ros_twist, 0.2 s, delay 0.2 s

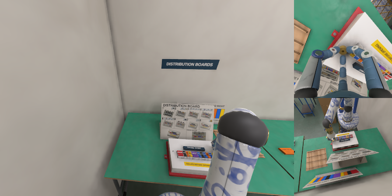R 426 -271 102, 0 1 -100, -14 99 1, 21, tips 0 -18 147, 16 9 147, -17 9 147. Base. Camera 30 158 721, 86 6 -51, 7 -100 0

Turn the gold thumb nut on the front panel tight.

twist: {linear: {x: 0.001, y: 0.001, z: -0.003}, angular: {x: 0.00, y: 0.01, z: 0.04}}
gripper: {position: 0.008}
thumb: {thumb_x: 0.000, thumb_y: 0.020, thumb_z: -0.010}
index: {index_x: -0.024, index_y: -0.016, index_z: -0.015}
middle: {middle_x: 0.016, middle_y: -0.010, middle_z: -0.011}
cmd_vel: {linear: {x: 0.000, y: 0.000}, angular: {z: 0.00}}
